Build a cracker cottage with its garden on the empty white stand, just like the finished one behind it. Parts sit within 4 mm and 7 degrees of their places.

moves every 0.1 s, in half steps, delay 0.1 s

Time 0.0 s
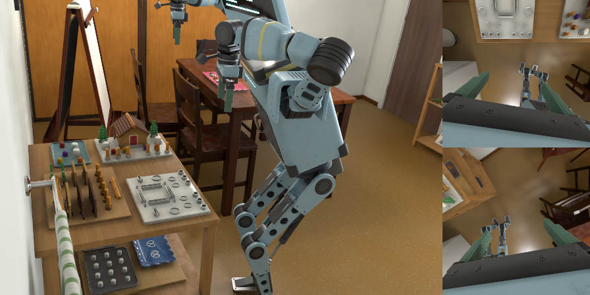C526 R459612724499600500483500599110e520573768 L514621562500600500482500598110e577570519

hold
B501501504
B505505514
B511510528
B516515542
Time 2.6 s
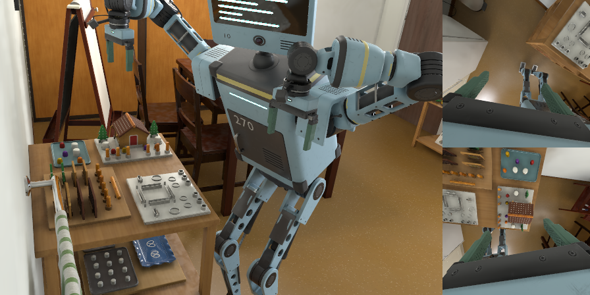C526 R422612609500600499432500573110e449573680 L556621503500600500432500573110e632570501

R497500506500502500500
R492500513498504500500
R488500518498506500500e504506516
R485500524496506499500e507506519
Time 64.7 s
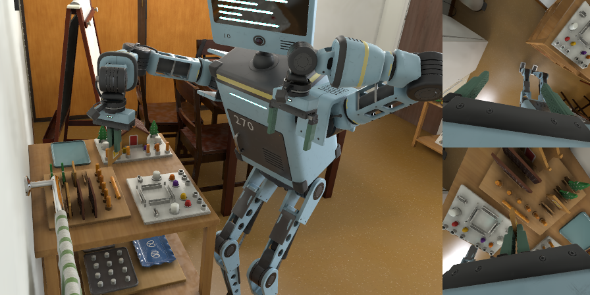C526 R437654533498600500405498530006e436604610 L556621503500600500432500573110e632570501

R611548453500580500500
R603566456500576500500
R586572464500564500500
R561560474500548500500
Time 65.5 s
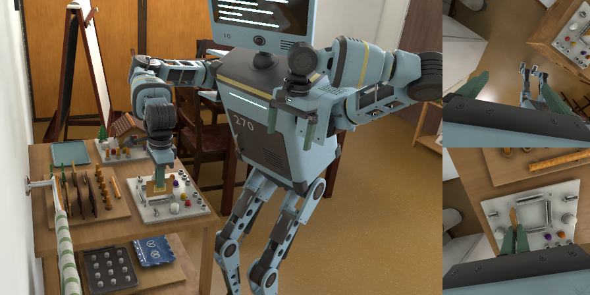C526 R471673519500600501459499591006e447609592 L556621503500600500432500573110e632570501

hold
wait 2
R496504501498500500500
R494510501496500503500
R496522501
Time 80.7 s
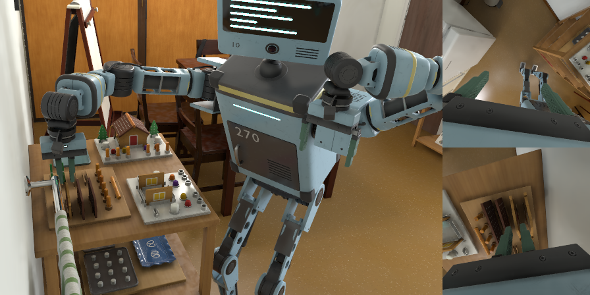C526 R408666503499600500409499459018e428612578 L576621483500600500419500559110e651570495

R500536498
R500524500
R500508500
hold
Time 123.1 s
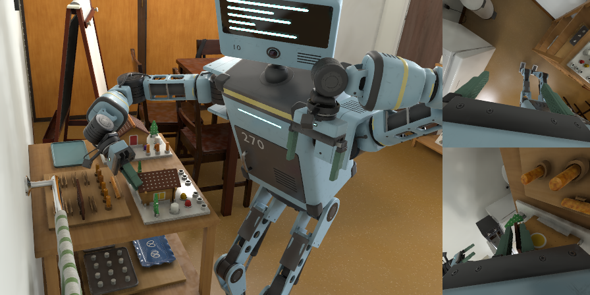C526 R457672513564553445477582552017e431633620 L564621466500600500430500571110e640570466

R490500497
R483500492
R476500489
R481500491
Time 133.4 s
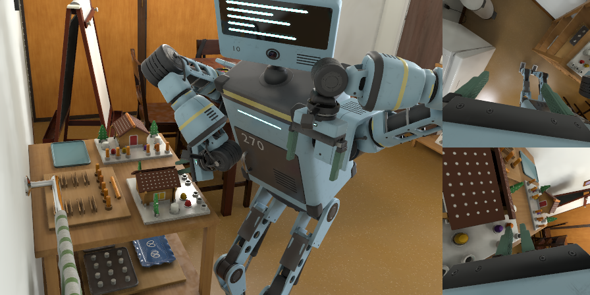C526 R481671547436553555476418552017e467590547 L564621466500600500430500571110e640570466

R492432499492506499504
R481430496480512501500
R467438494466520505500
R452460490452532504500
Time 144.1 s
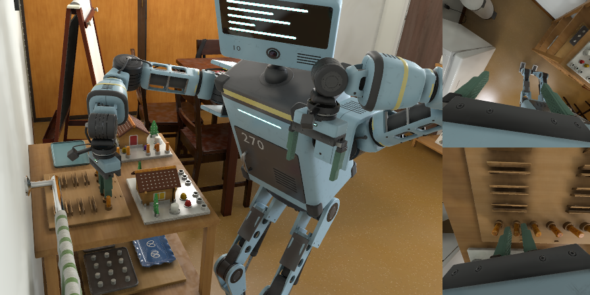C526 R431682517500600500438500578021e432611593 L564621466500600500430500571110e640570466

hold
hold
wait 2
R500494500
R500488500
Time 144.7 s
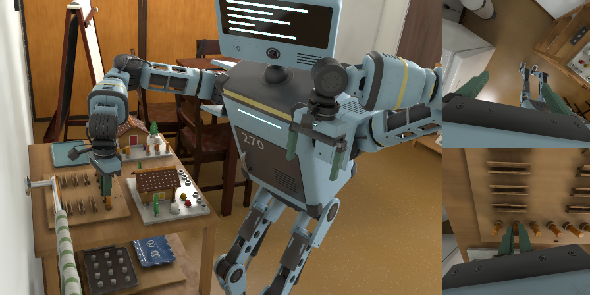C526 R431682517499600500437499578011e432610593 L564621466500600500430500571110e640570466

R500480500e502486500
R502472500e503482504
R506448499e503474506
R516424500e507464505
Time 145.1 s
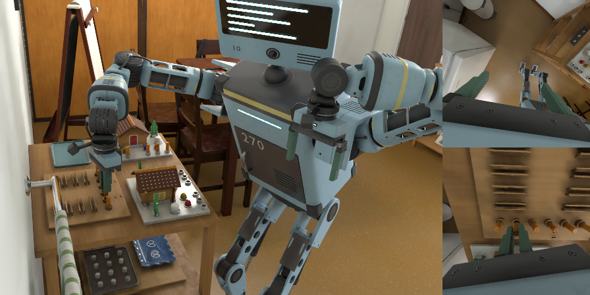C526 R432677517499600500438499578011e432608593 L564621466500600500430500571110e640570466

R538408501e509456509
R564404499500500498500e513450504
R593422500
R613446497
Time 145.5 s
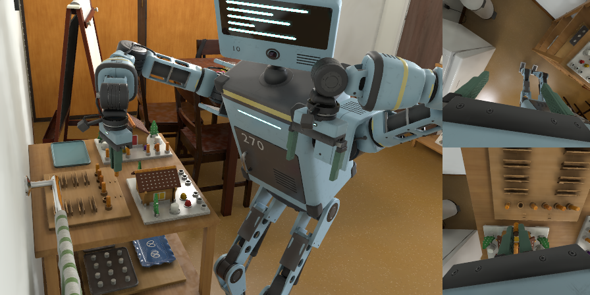C526 R442658517499600499438500578011e434599594 L564621466500600500430500571110e640570466

R625476499
R631492499e521472461
R633514498e524476450
R633536496500500500500e524486440
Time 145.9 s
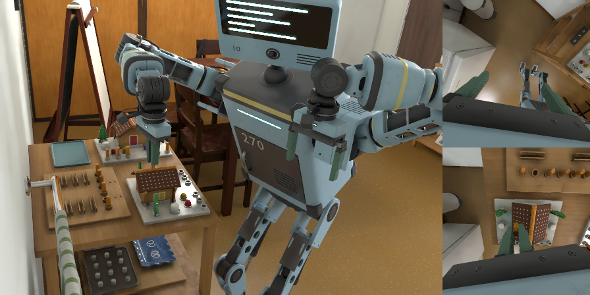C526 R469653517500600500438500578011e438592589 L564621466500600500430500571110e640570466

R628564495e528502424
R619584496
R599580499
R575568500
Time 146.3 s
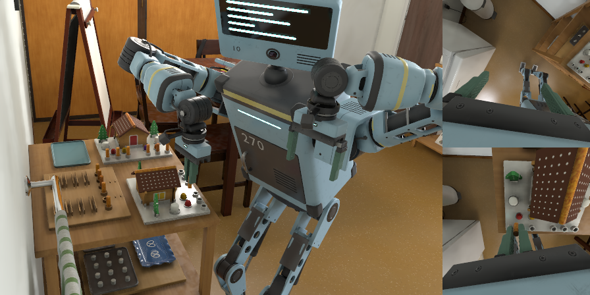C526 R495667516499600500438500578011e444592573 L564621466500600500430500571110e640570466

R546544500
R522522499
R506508499
hold
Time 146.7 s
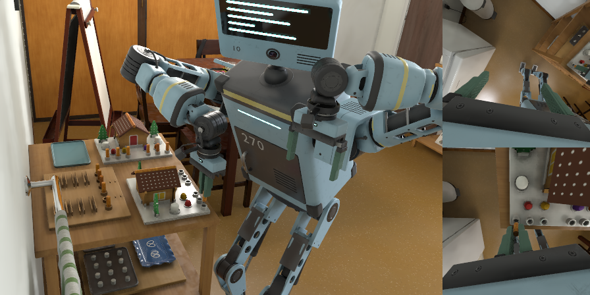C526 R504675517500600500438500578011e448596564 L564621466500600500430500571110e640570466

hold
R500500500
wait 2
R500504498
R500510498502498498500
R500522498
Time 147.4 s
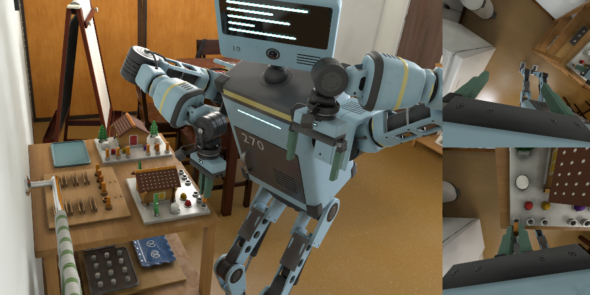C526 R504676516500600500438500578011e448596564 L564621466500600500430500571110e640570466

R498530500
R500526500
R500516500
hold
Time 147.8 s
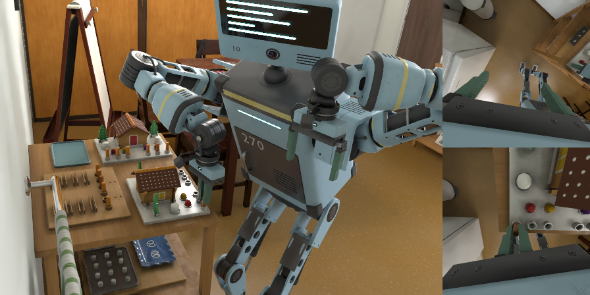C526 R504681516501600501437500578011e447599562 L564621466500600500430500571110e640570466

hold
R500500500
hold
R500500500500500500511
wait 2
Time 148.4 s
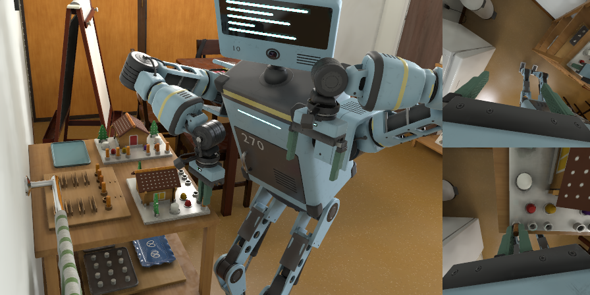C526 R504682516501600501437500578018e447600562 L564621466500600500430500571110e640570466

hold
hold
hold
hold
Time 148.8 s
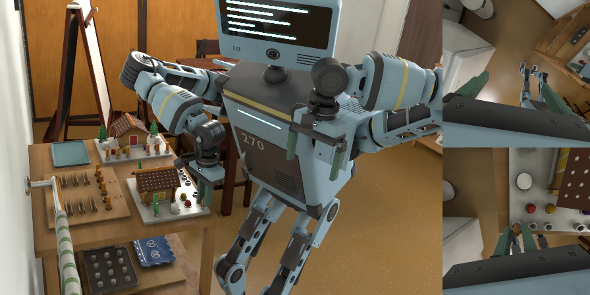C526 R504682516501600501437500578022e447600562 L564621466500600500430500571110e640570466

hold
hold
R500490500
R498476500e501482508
R490452499e497468521
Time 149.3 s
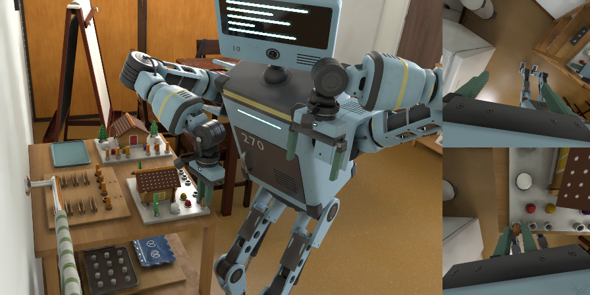C526 R504681516501600501437500578022e447600562 L564621466500600500430500571110e640570466

R478432499e494464531
R451426495e484468547
R422438492
R395456488
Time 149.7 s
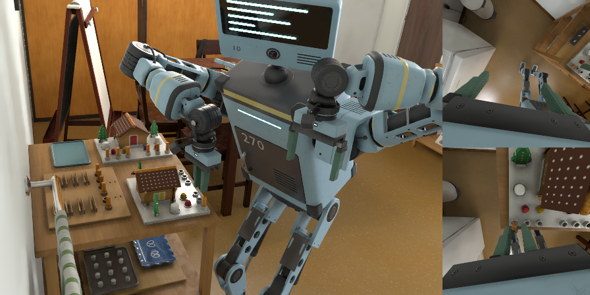C526 R499669516501600500437500578022e446593569 L564621466500600500430500571110e640570466

R381478488
R371492485e474516548
R367498486e479518539
R367502486e482522531
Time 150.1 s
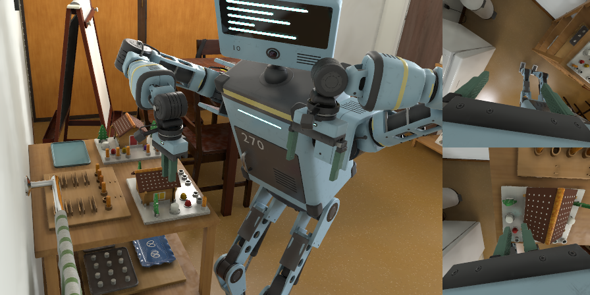C526 R474662513501600500437500578022e439595581 L564621466500600500430500571110e640570466

R371508485e487522520
R383526485e489528508
R401544487e490534501
R428552491e493530495
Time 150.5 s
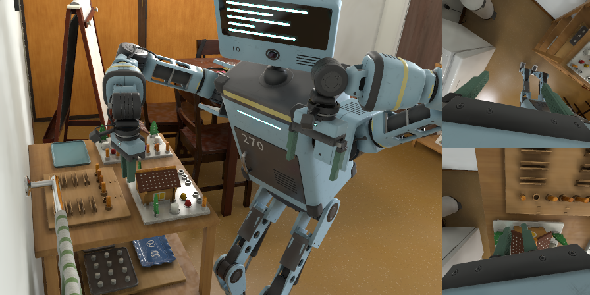C526 R447665509501600501437500578022e436600585 L564621466500600500430500571110e640571466

R455552494
R479536495498500502500
R494520499
hold
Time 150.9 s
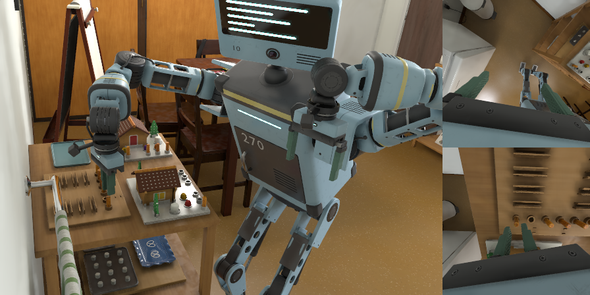C526 R435674508500600500437500578022e435606584 L564621466500600500430500571110e640570466

R500502500
hold
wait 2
R500504498
R500512498
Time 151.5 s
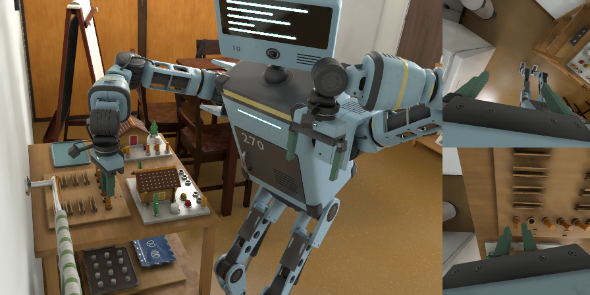C526 R435675508500600500437500578022e435606584 L564621466500600500430500571110e640570466

R500522498498502502500
R500530500
R500528500500500500500
R498522500
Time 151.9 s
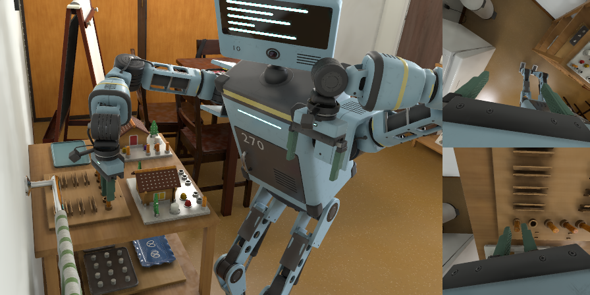C526 R435679508499600499438500578022e434608584 L564621466500600500430500571110e640570466

R500512500
hold
R500500500
R500500500500500500488
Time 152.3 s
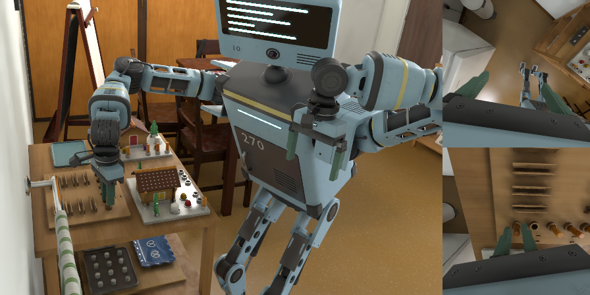C526 R435682508499600500437500578022e434610583 L564621466500600500430500571110e640570466

hold
hold
hold
hold
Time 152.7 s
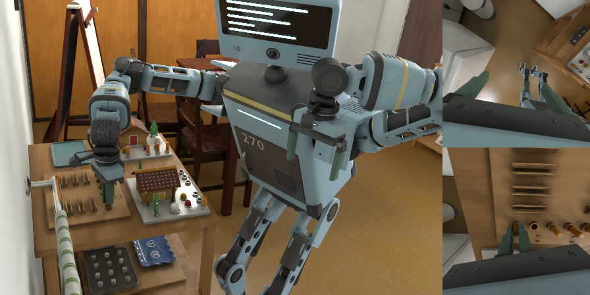C526 R435683508499600500437500578011e434610583 L564621466500600500430500571110e640570466

hold
R500494500
R500488500
R500480500
R500472500
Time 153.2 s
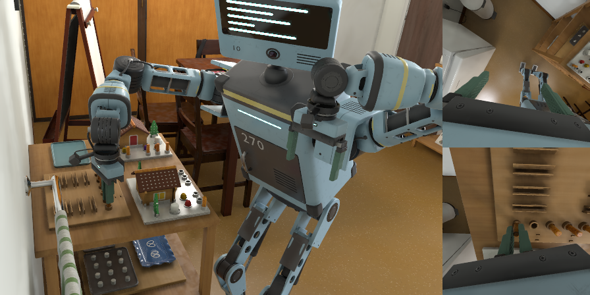C526 R435681508499600500437500578011e434610584 L564621466500600500430500571110e640570466

R506446501e504468503
R517422504
R540406511
R565408517
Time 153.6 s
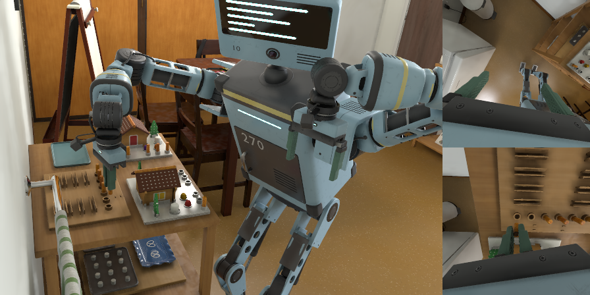C526 R438668508499600499437500578011e435604585 L564621466500600500430500571110e640570466

R592426524e510452517
R613452529e513456508
R625476532e512466502
R630494533e513476490
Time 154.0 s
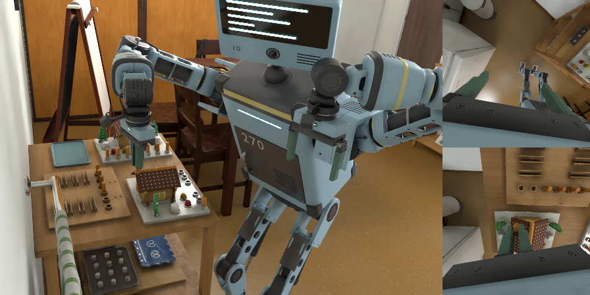C526 R458654514499600499438500578011e437594588 L564621466500600500430500571110e640570466

R632512533e517478476
R630534533e519486461
R619562528e517500449
R602580523
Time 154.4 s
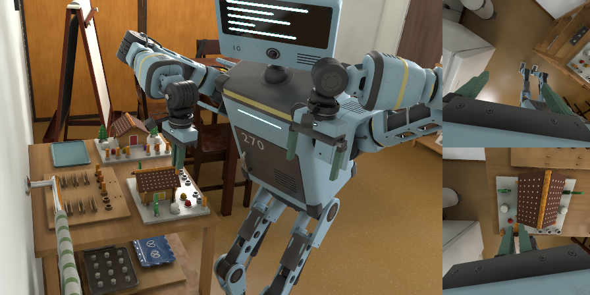C526 R486658521499600500438500578011e441589584 L564621466500600500430500571110e640570466

R573582516
R546568512
R523544505
R510524503
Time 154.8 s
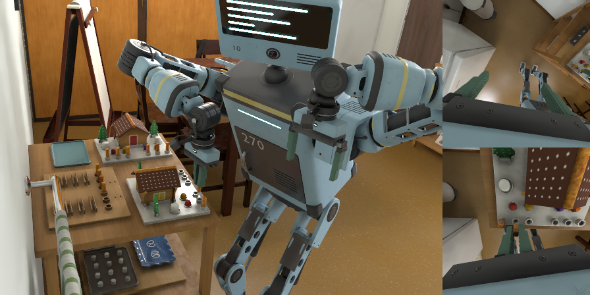C526 R500674525500600500437500578011e444593573 L564621466500600500430500571110e640570466

hold
R500504500
hold
R500500500
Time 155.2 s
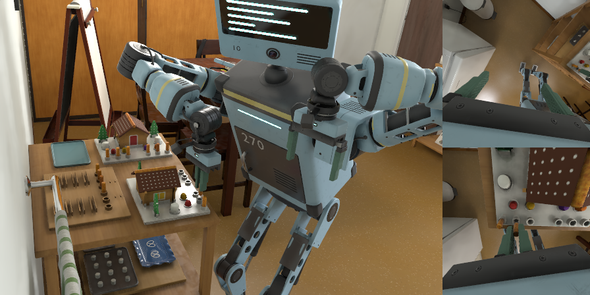C526 R501676525500600500437500578011e444595571 L564621466500600500430500571110e640570466

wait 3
R500504498
R500510498
R500522500
R498530500
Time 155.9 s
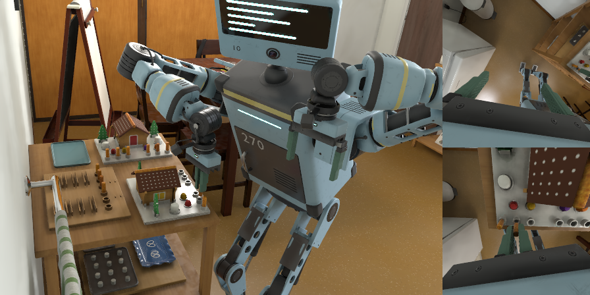C526 R501676525500600500437500578011e444595571 L564621466500600500430500571110e640570466

R498526500
R500516498
hold
hold
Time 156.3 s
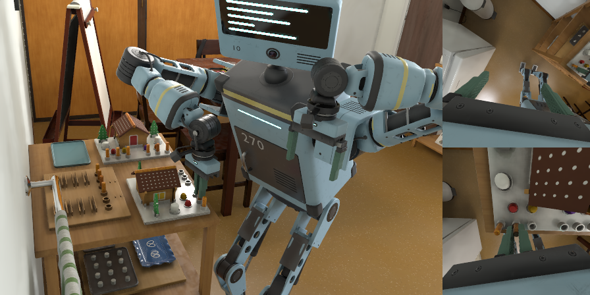C526 R500681525500600500437500578011e443599569 L564621466500600500430500571110e640570466

hold
R500500500500500500511
hold
hold
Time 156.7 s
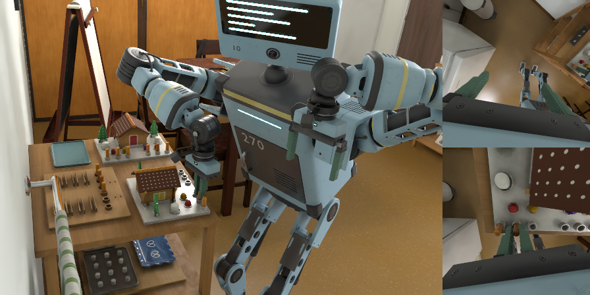C526 R500682525500600500437500578021e443599569 L564621466500600500430500571110e640570466

hold
hold
hold
hold
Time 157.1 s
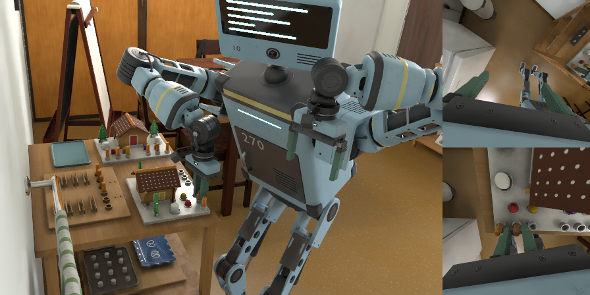C526 R500682525500600500437500578022e443599569 L564621466500600500430500571110e640570466

hold
hold
hold
R500490500e504488501
R498478500
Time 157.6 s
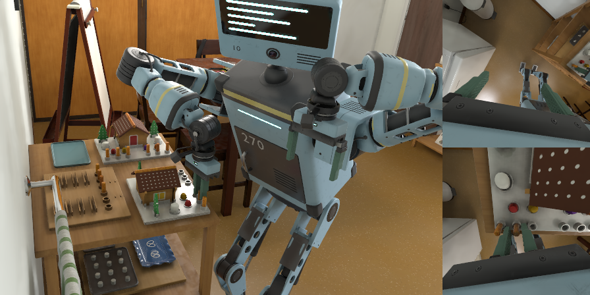C526 R500682525500600500437500578022e443599569 L564621466500600500430500571110e640570466

R492454503
R482434502
R462420501500498500500
R438420502e484472565
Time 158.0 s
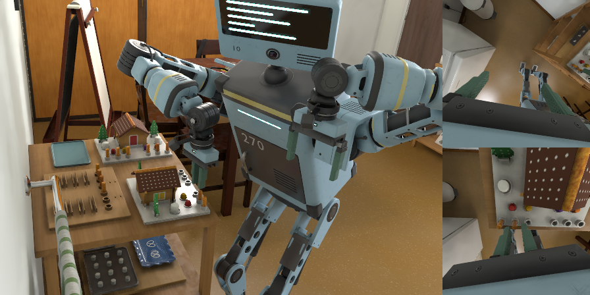C526 R498671525500600500437500578022e443593573 L564621466500600500430500571110e640570466

R412436504e480484573
R394456504e476500576
R381476504502500500500e477516566
R377490504e478524560
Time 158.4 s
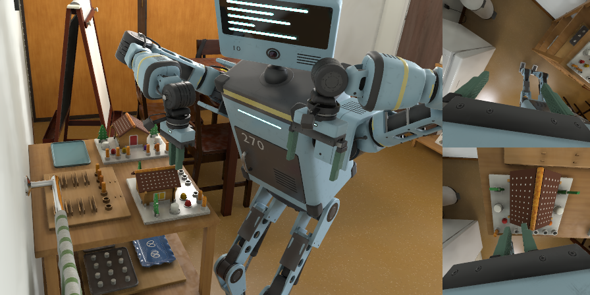C526 R478658525500600500437501578022e439590589 L564621466500600500430500571110e640570466

R377498502e483522551
R377502502e486524542
R377512502e488524532
R381528504e489528522
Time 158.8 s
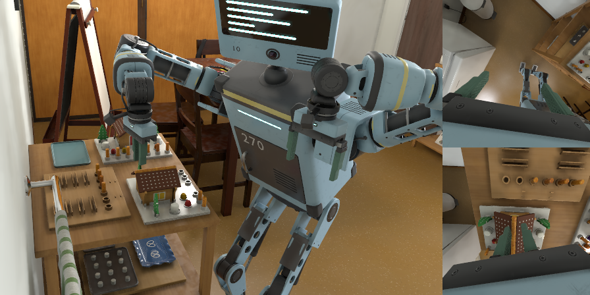C526 R451658526500600500437500578022e435595600 L564621466500600500430500571110e640570466

R395548502e489532512
R411564502e490536501
R439566500
R464556499
